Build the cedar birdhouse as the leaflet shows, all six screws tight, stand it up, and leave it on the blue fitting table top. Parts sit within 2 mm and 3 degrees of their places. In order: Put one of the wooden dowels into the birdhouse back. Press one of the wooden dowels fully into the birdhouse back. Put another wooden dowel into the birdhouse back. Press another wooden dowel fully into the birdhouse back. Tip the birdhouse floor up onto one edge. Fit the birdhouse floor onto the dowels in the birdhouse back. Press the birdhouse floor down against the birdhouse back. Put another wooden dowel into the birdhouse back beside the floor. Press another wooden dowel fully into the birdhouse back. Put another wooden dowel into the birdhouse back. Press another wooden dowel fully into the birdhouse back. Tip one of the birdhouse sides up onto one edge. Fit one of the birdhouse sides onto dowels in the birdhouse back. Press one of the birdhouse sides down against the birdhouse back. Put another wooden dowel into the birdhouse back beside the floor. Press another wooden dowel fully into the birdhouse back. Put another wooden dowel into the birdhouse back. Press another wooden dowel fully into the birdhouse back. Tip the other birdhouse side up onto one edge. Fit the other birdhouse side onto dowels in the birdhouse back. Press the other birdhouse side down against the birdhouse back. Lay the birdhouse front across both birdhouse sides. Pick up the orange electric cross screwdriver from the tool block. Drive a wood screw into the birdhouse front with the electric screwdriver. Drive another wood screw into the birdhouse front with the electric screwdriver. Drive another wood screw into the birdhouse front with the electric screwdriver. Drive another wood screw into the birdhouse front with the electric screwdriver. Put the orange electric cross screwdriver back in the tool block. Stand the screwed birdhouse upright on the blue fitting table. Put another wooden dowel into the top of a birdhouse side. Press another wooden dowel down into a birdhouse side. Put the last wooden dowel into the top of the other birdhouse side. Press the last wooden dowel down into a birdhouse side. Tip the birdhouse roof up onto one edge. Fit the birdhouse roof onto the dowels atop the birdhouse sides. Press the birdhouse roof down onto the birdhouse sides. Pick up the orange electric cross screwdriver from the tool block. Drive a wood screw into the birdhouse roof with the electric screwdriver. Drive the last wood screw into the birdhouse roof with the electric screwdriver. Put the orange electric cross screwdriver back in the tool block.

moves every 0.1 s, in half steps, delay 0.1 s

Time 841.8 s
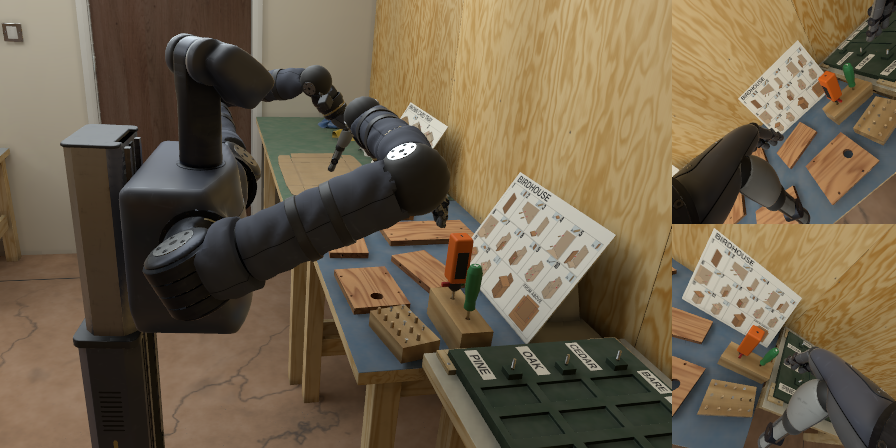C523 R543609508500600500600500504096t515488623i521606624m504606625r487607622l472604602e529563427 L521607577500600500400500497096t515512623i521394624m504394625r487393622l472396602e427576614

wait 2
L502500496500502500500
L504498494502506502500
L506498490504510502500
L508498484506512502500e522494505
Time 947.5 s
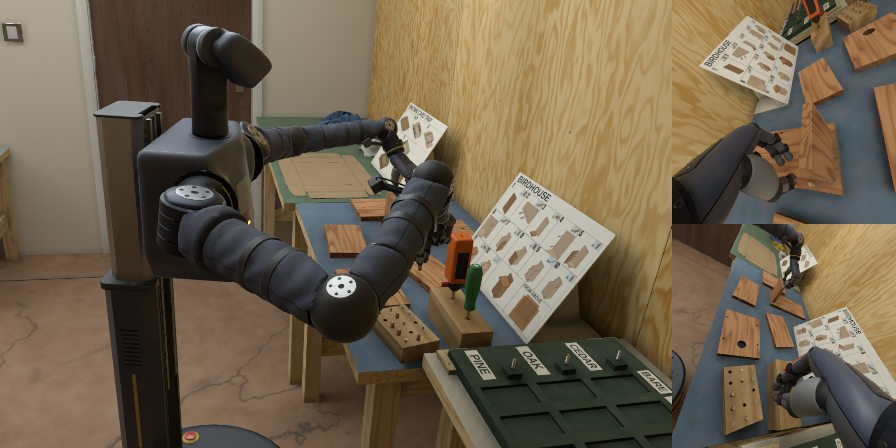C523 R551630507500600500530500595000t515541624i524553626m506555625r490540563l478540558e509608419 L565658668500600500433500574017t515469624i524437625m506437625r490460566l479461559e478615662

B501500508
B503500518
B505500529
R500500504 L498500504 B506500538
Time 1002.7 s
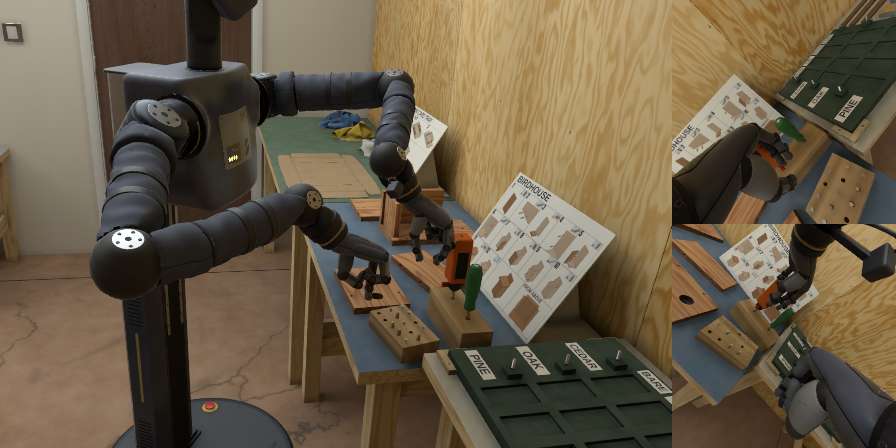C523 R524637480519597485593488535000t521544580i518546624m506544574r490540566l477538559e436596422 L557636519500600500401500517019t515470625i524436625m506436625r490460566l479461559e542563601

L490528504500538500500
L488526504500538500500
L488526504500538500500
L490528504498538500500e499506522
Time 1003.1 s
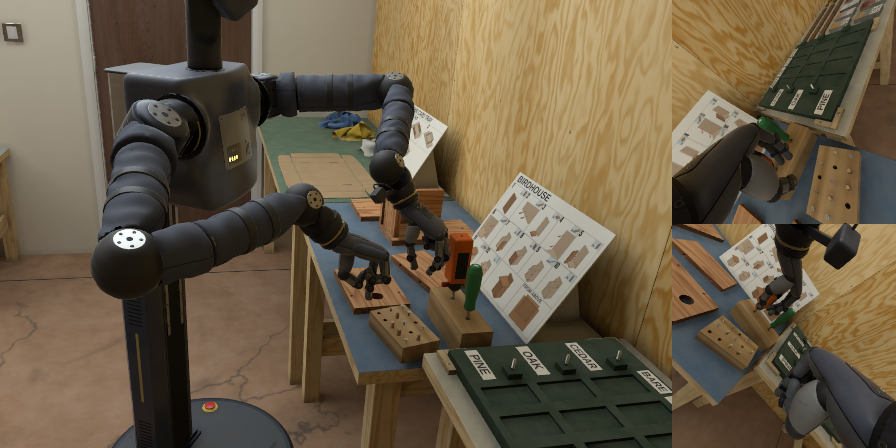C523 R524637480519597485593488535000t521544580i518546624m506544574r490540566l477538559e436596422 L555642520500600500410500544019t515470625i524436625m506436625r490460566l479461559e543566607

L490530504498536500500e500506520
L488526504500536500500
R500500500 L488526504500538500500
L490528504500538500500
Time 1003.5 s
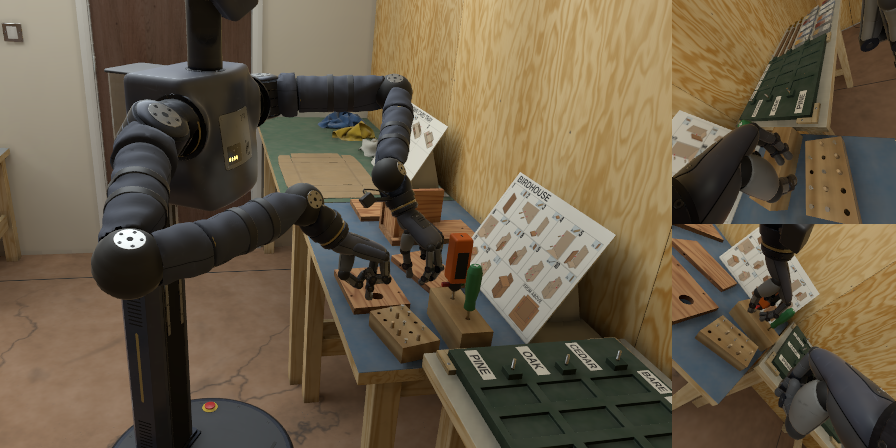C523 R524637480519597485593488535000t521544580i518546624m506544574r490540566l477538559e436596422 L553648520500600500425500567019t515470625i524436625m506436625r490460566l479461559e543568611

L490528504500538500500
L490528504500538500500
L488528504498538500500e500496504
L488528504498538500500
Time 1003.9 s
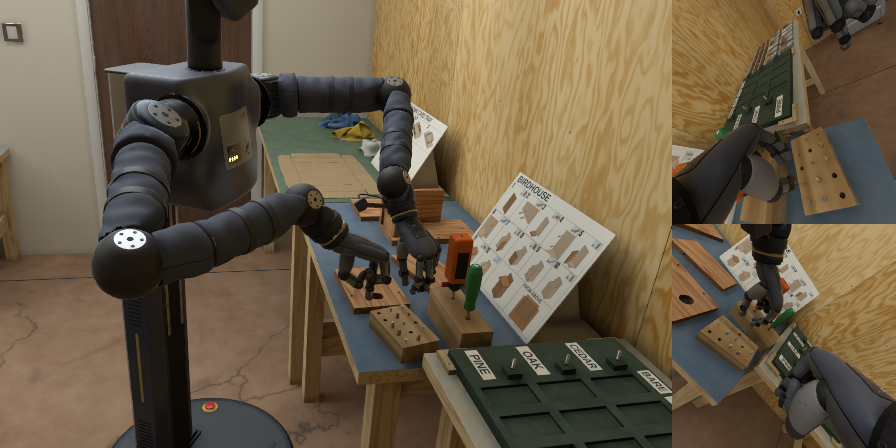C523 R524637480519597485593488535000t521544580i518546624m506544574r490540566l477538559e436596422 L550654521500600501447500585019t515470625i524436625m506436625r490460566l479461559e543570614

L488526504500538500500
L490528504502536502500e500500490
L490526502500536502500e500506492
L488528504500536500500e500504488
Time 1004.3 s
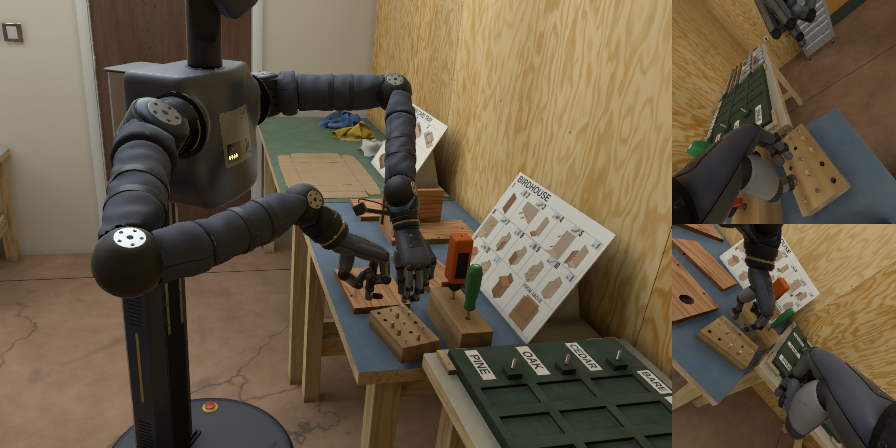C523 R524637480519597485593488535000t521544580i518546624m506544574r490540566l477538559e436596422 L548660522500600500473500596019t515470625i524436625m506436625r490460566l479461559e543568613

L492520504500530498500e500506492
Re500494500 L494516502500522500500e500520502
L496508502498512500500
hold
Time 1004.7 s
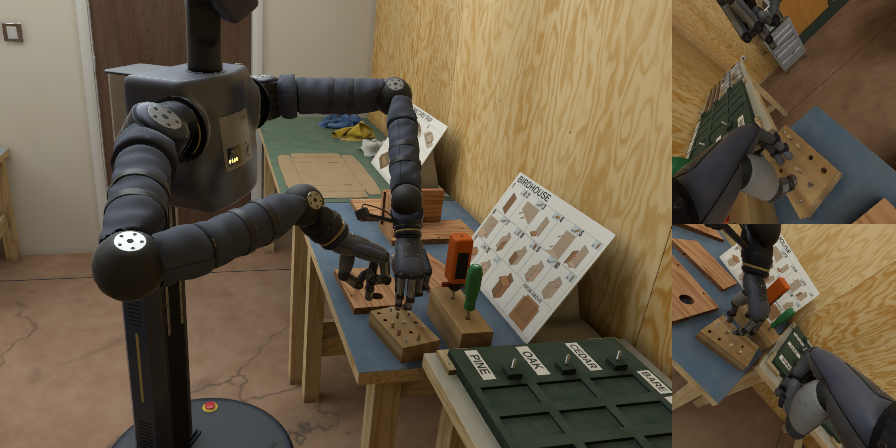C523 R524637480518597485593488535000t521544580i518546624m506544574r490540566l477538559e436596422 L546664522500600500494500600019t515470625i524436625m506436625r490460566l479461559e543571612

L498502500500502500500
hold
hold
hold
